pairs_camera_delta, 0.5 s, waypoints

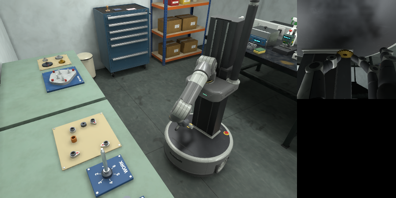R 360 228 1799, 55 33 77, -61 -47 64, 30, tips 0 -29 176, 30 104 172, 0 24 178, -30 102 173. Base. Camera 1551, -1 -82 -58

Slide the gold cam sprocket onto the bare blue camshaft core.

position x=-9 y=-4 z=-11 rotation rx=+0.1 ry=+0.1 rz=-0.1 grip=-15 thumb thumb_x=+0 thumb_y=+13 thumb_z=-4 index index_x=+0 index_y=-5 index_z=+3 middle middle_x=+0 middle_y=-19 middle_z=-7 ring ring_x=+0 ring_y=-7 ring_z=+3
